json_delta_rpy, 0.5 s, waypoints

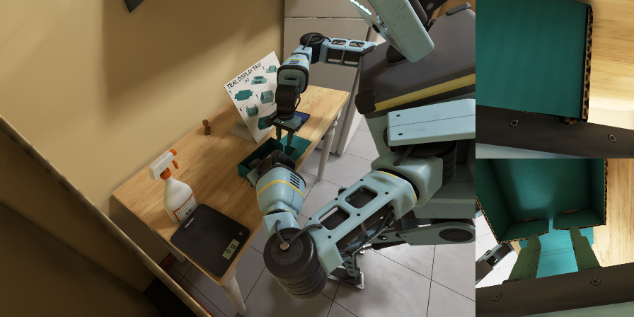R 421 -9 70, 2 0 -100, 95 -30 2, 39. L 507 192 28, 66 -20 -72, 33 94 3, 10. Base. Camera 248 677 658, 37 -62 -69, -90 -41 -12

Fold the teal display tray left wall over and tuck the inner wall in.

{"right": {"position": {"x": -1.7, "y": 0.0, "z": -9.0}, "rotation": {"roll": 0.0, "pitch": 1.5, "yaw": 0.2}, "grip": 0.35}, "left": {"position": {"x": 5.1, "y": -0.6, "z": -15.6}, "rotation": {"roll": -0.8, "pitch": -4.1, "yaw": 1.3}, "grip": 0.23}, "base": {"forward": 0.1, "left": -0.2, "turn_left": 0.0}}
